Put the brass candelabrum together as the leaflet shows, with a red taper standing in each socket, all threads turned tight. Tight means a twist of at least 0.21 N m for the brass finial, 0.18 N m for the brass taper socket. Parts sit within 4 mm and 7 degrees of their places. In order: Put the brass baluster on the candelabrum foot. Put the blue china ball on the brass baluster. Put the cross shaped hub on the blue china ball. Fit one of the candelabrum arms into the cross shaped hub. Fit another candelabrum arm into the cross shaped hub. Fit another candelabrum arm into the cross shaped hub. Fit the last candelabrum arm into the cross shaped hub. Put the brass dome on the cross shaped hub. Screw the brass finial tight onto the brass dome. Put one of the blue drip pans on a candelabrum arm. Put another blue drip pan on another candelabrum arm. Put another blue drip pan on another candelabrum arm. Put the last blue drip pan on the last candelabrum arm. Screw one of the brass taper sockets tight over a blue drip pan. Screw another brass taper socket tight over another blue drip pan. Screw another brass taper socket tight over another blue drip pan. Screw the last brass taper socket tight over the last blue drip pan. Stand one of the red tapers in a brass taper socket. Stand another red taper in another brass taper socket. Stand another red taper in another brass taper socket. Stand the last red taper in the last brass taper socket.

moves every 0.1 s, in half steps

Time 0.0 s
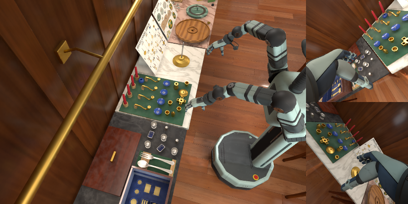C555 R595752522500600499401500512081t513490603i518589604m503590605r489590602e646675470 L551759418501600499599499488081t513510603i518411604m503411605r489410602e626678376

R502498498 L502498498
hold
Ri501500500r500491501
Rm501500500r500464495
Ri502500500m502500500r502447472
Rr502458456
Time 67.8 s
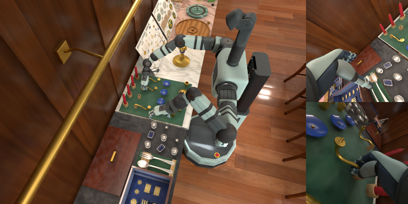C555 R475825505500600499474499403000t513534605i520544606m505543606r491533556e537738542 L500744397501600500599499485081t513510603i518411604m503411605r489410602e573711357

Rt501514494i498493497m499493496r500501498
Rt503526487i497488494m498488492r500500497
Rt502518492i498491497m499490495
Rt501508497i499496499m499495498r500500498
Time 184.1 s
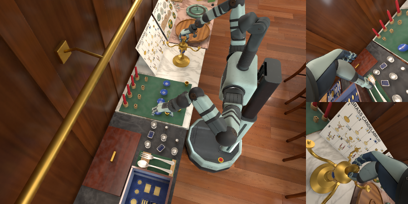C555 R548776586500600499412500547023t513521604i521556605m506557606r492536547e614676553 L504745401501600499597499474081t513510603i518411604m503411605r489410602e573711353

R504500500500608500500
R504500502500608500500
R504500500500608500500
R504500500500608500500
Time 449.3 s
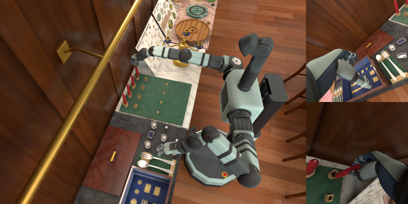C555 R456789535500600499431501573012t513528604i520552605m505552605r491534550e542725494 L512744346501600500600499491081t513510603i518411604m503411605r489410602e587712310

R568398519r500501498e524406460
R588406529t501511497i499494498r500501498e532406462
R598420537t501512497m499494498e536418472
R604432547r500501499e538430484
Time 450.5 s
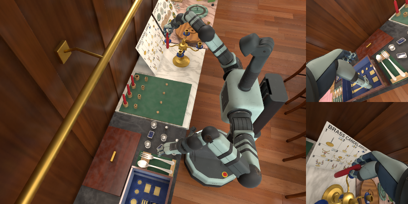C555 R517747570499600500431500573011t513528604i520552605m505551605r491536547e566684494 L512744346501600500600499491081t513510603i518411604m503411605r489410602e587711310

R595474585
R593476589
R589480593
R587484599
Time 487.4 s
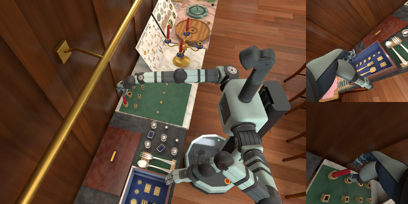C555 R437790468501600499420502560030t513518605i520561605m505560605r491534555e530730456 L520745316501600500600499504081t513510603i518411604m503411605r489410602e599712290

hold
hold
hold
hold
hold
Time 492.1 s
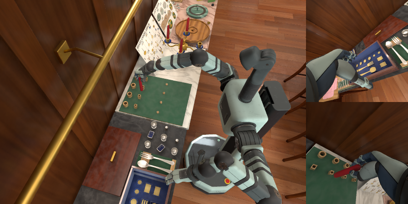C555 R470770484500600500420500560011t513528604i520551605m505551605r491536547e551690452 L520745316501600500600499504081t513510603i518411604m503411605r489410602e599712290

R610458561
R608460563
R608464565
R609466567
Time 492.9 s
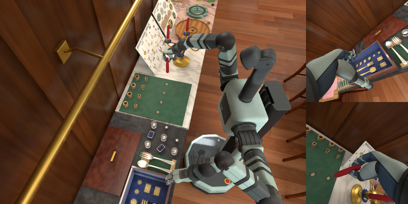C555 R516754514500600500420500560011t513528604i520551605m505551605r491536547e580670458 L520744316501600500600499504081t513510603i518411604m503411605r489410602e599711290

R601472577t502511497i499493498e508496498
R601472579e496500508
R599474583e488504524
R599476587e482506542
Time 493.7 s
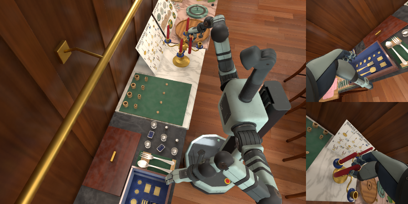C555 R557743552500600500420500560011t513528604i521551606m505551605r491536547e576672476 L520745316501600500600499504081t513510603i518411604m503411605r489410602e599711290

R591484595e513524604
R587488595e539522600
R579496591
R565502578
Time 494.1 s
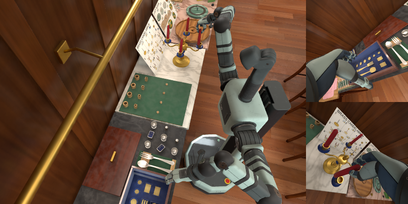C555 R575741572500600500420500560011t513528604i521551606m505551605r491536547e585676498 L520744316501600500600499504081t513510603i518411604m503411605r489410602e599711290

R544510554
R522510530e512518534
R508504510
R502500500
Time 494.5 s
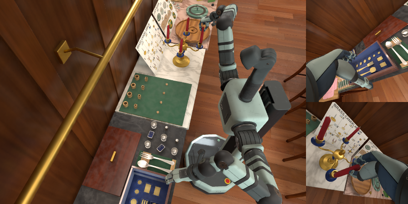C555 R579743578500600500420500560011t513528604i521551606m505551605r491536547e590680506 L520744316501600500600499504081t513510603i518411604m503411605r489410602e599711290

hold
hold
hold
hold
hold
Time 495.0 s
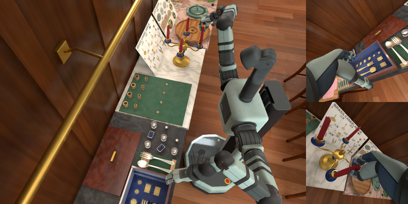C555 R579743578499600500420499560011t513528604i521551606m505551605r491536547e590680506 L520744316501600500600499504081t513510603i518411604m503411605r489410602e599711290

hold
R500498496
R500498496
hold
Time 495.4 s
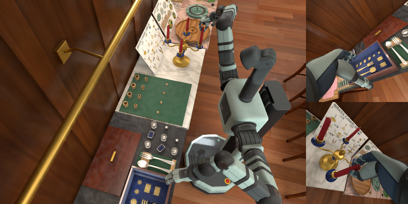C555 R578742578500600500420499560011t513528604i521551606m505551605r491536547e589680505 L520744316501600500600499504081t513510603i518411604m503411605r489410602e599711290

hold
Ri498492497
R502502500
R502508500500500502500
R502510500500500504500
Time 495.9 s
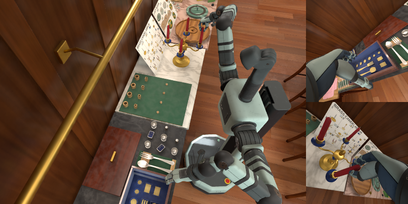C555 R578743578499600500420499560011t513528604i520551605m505551605r491536547e589680506 L520744316501600500600499504081t513510603i518411604m503411605r489410602e599711290

R504510500498500504500
R504510498
R502510498
R502510500
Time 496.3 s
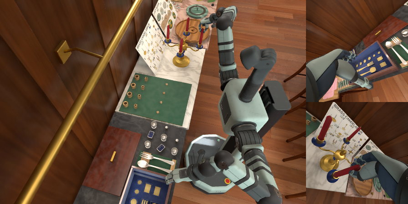C555 R578746578497600499420498560011t513528604i520551605m505551605r491536547e590681507 L520744316501600500600499504081t513510603i518411604m503411605r489410602e599711290

R502510500
R502510498
R504510498
R504508500
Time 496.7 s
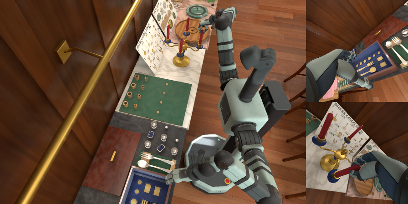C555 R578748578497600499420498560011t513528604i520551605m505551605r491536547e589681507 L520744316501600500600499504081t513510603i518411604m503411605r489410602e599711290

R502508500
R502510498
R502510498
hold
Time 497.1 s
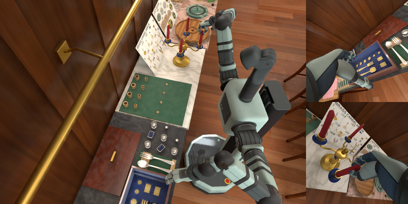C555 R578750578497600500420498560011t513528604i520551605m505551605r491536547e588682508 L520744316501600500600499504081t513510603i518411604m503411605r489410602e599711290

R502502500
R502498500
hold
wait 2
Rt500512497m500496499
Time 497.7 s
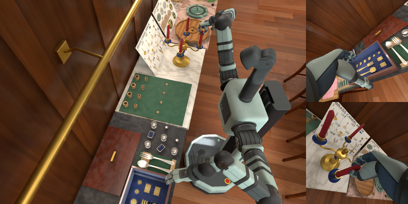C555 R578750578497600499420498560011t513528604i520551605m505551605r491536547e588682508 L520744316501600500600499504081t513510603i518411604m503411605r489410602e599711290

hold
Rt500507498i499496499m500498499
Rt501501500i500499500m500499500
R502498498t501499500i500501500m500500499
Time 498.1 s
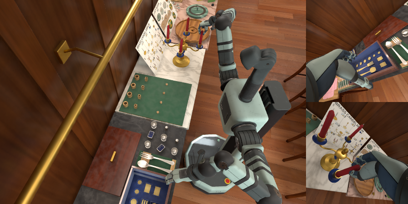C555 R578750578497600499420498560012t513527605i520551606m505551605r491536547e589682508 L520744316501600500600499504081t513510603i518411604m503411605r489410602e599711290

Rm500501500
Rt500499500i500501500
Ri500501500m500502500
Rt500496500i500505500m500505500
Rt500492499i500508499m500509500r500499504
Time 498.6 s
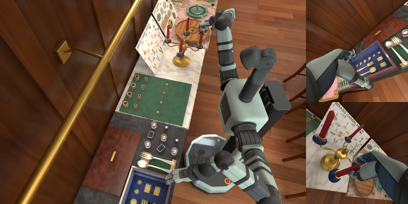C555 R578750577497600499420498560017t513525605i520554606m505554605r491536547e588682508 L520744316501600500600499504081t513510603i518411604m503411605r489410602e599711290

Ri500507500m500507501r500498505
Rt500496500r500498506
Rm500501500r500499504
Rr500500503
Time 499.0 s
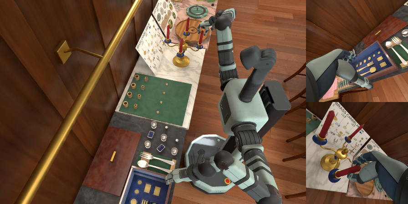C555 R578750577497600499420498560030t513518605i520561605m505561606r491534553e588682508 L520744316501600500600499504081t513510603i518411604m503411605r489410602e599711290

hold
hold
R504500502r500500501
hold
hold
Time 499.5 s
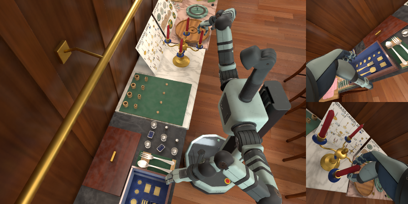C555 R579750578497600499420498560030t513518605i520561605m505561605r491534555e589682508 L520744316501600500600499504081t513510603i518411604m503411605r489410602e599711290

R502498498
Rt500499500i500501500m500501500
R502486500t500495500i500504500m500504500
R502474500t500492500i500508500m500508500
R504456500t500490500i500510500m500510500
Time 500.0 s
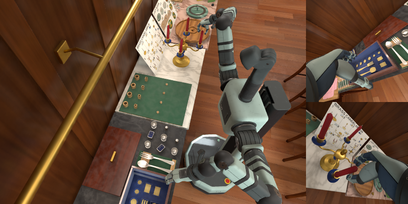C555 R579746578497600499420498560042t513513605i520567606m505567605r491534555e589681507 L520744316501600500600499504081t513510603i518411604m503411605r489410602e599711290

R504444498t500489500i500511500m500511500
R506446486t500489500i500511500m500511500
R510454470t500490500i500509500m500509500
R518460440
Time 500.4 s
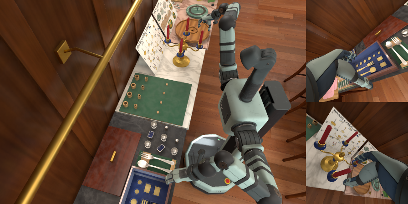C555 R580736573497600500420498560068t513499605i520580606m505579605r491534555e592677502 L520744316501600500600499504081t513510603i518411604m503411605r489410602e599711290

R525464412
R525470400
R525478404e495472418
R521486428e503480434
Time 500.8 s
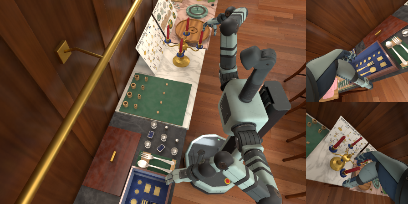C555 R585730553497600500420498560071t513498605i520581606m505581605r491534556e589670485 L520745316501600500600499504081t513510603i518411604m503411605r489410602e599711290

R516492454
R508498480
hold
R502500502500500500500
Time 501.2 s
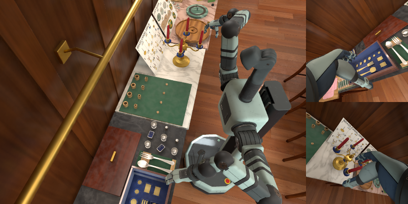C555 R586729548497600500420498560071t513498605i520581606m505581605r491534556e589669479 L520744316501600500600499504081t513510603i518411604m503411605r489410602e599711290

hold
hold
hold
hold
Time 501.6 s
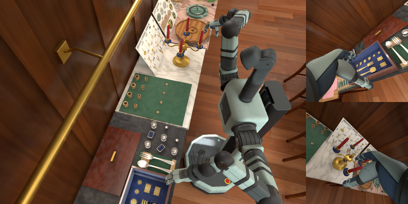C555 R586729548497600500420498560071t513498605i520581606m505581605r491534556e589669479 L520744316501600500600499504081t513510603i518411604m503411605r489410602e599711290

hold
R502500502
hold
hold
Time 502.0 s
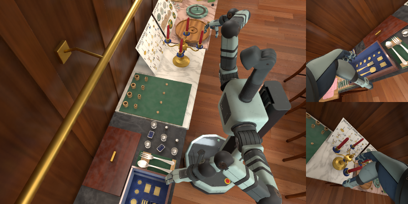C555 R586729548497600500420498560071t513498605i520581606m505581605r491534556e589669479 L520744316501600500600499504081t513510603i518411604m503411605r489410602e599711290

hold
hold
hold
hold
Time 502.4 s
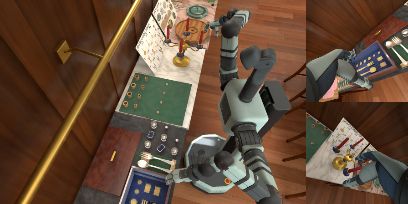C555 R586729548497600500420498560071t513498605i520581606m505581605r491534556e589669479 L520744316501600500600499504081t513510603i518411604m503411605r489410602e599711290

done
